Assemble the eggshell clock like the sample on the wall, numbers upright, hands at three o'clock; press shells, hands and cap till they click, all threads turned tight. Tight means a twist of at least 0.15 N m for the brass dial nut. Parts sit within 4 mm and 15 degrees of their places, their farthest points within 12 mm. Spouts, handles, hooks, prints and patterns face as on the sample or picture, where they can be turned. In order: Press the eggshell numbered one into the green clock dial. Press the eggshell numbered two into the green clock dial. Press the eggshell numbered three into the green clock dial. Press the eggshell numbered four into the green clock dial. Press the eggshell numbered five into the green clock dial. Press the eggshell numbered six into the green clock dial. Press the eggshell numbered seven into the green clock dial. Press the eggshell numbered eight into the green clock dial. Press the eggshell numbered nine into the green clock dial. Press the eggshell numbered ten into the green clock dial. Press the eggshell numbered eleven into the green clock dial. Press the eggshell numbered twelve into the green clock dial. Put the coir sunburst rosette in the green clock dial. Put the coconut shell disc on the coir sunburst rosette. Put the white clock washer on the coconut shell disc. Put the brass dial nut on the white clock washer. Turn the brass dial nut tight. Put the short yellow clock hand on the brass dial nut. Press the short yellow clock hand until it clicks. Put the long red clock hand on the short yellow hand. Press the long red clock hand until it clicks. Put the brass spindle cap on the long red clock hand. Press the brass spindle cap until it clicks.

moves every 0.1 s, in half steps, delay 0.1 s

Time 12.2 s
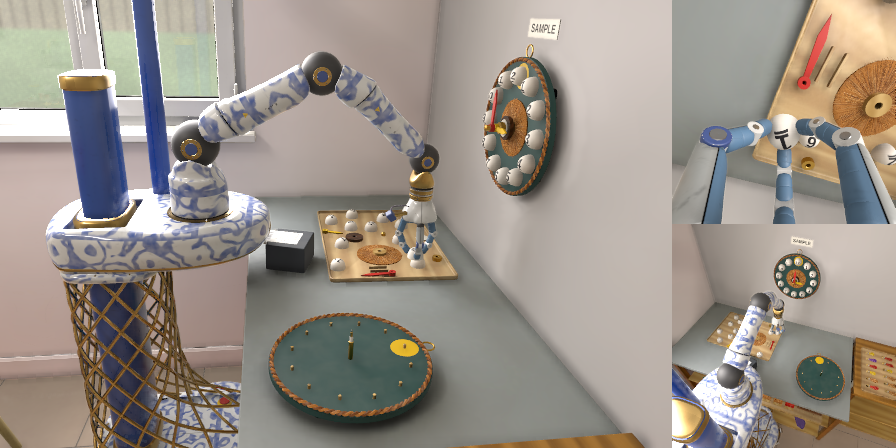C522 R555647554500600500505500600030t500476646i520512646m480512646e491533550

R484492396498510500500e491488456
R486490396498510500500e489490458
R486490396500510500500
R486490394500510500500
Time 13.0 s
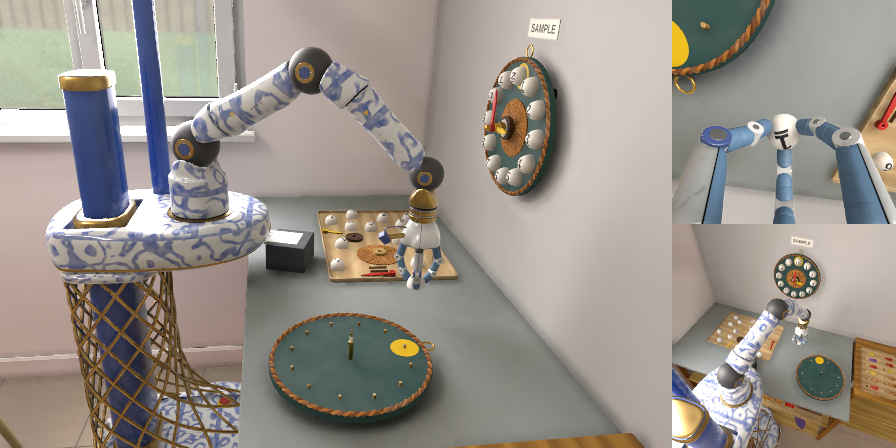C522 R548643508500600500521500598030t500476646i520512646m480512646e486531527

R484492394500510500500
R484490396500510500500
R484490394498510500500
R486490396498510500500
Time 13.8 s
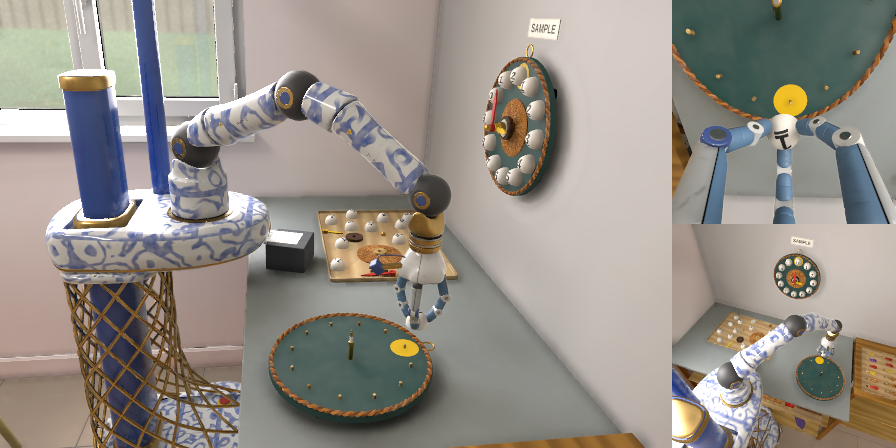C522 R541639462500600500536500593030t500476646i520512646m480512646e481543505

R493496454500510500500
R497498474500508500500
R500498490
hold
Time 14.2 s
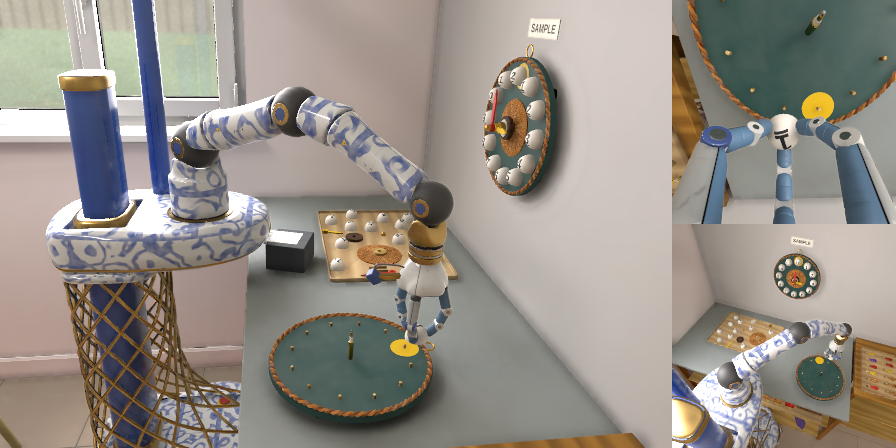C522 R540638453499600500541500591030t500476646i520512646m480512646e481547502

hold
R498518502
R496536504
R496550504
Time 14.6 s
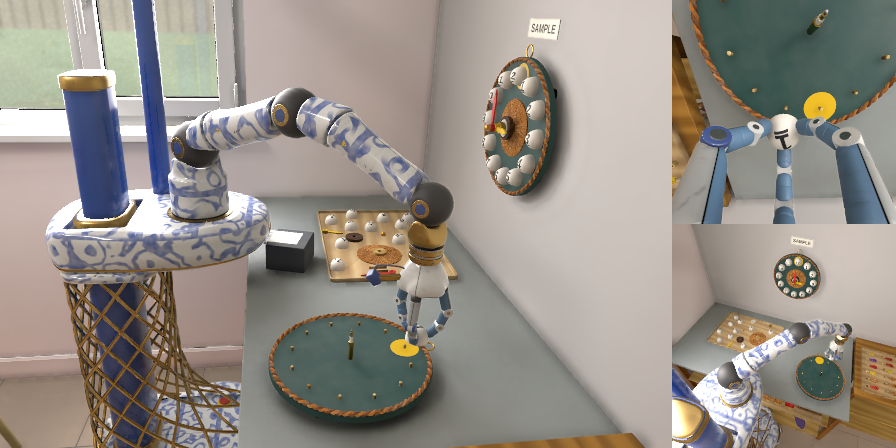C522 R540639453499600500542500591030t500476646i520512646m480512646e481548502

R496552504
R496542502
R498530500
R500522500
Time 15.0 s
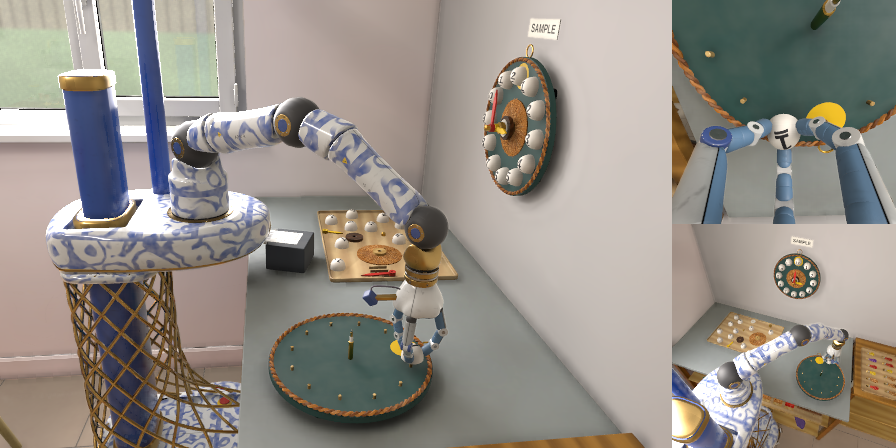C522 R539650454499600500542500591030t500476646i520512646m480512646e482553500

R500516500
R500514500
R500516500
R500518500
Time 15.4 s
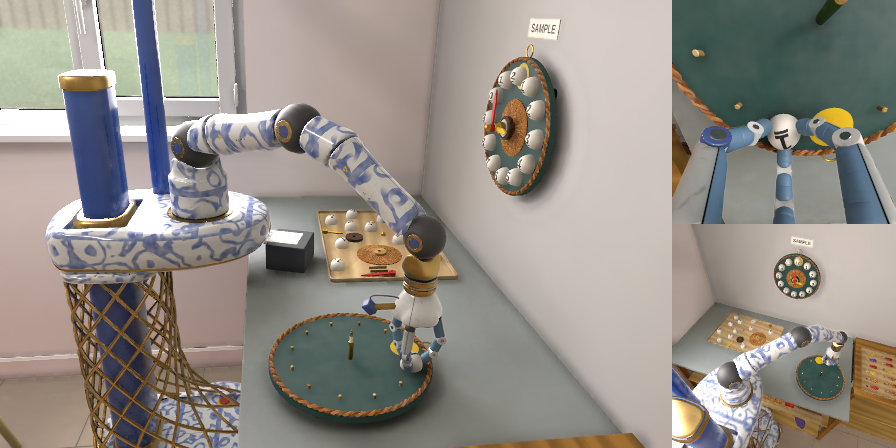C522 R539654454500600500541500591031t500476646i520512646m480512646e483555500

R500524500
R500530500
R500536500
hold
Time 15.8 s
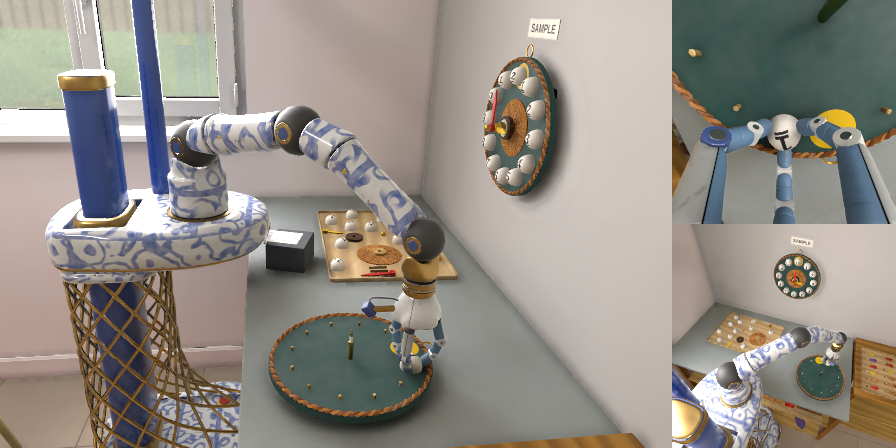C522 R539655454500600500542500591031t500477645i520512646m481512645e483556500

R500534502
R500534502502500500500
hold
hold
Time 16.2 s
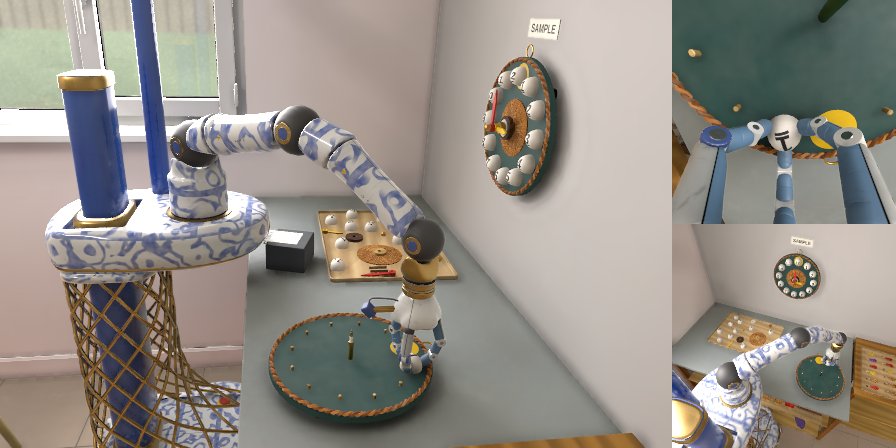C522 R539655454501600499542500591031t500477645i521513645m481512645e483556500

R502524502t500518492i476485487m524486487
R502514502t500506498i491495497m509495497
R500506502t500499500i500500501m500501500
R500498502t500499500i501501500m499501500
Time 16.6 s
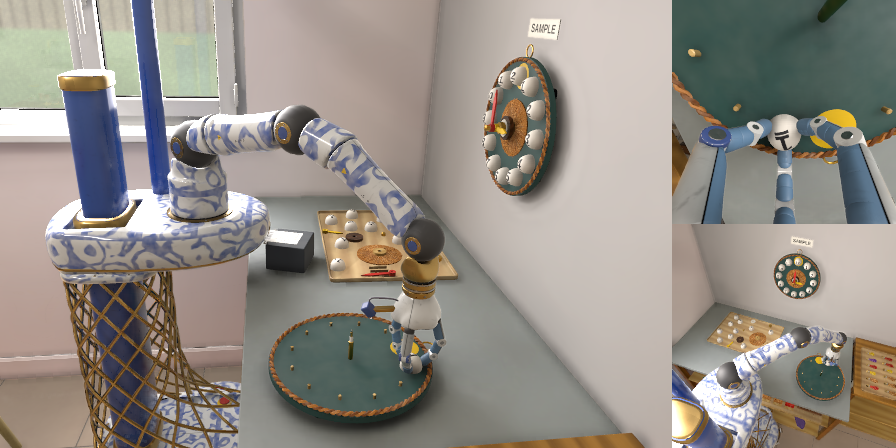C522 R539655454500600500542500591032t500476645i521512646m480512645e483555500

R500478502t500499500i501501500m499501500e502484510
R500456508t500499500i501501500m499501500e500466516
R503446538t500495500i505503500m494503500e499444526
R506454570t500492500i507504500m492504500
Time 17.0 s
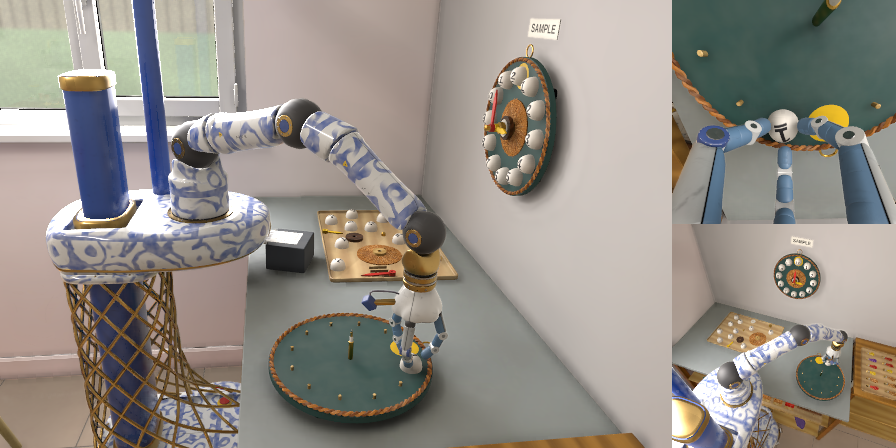C522 R539650455500600500542500591035t500474646i522513646m479513646e483551502

R508474592t500493501
R508492602i504502501m495502501
R508500606t500498501
R508504606
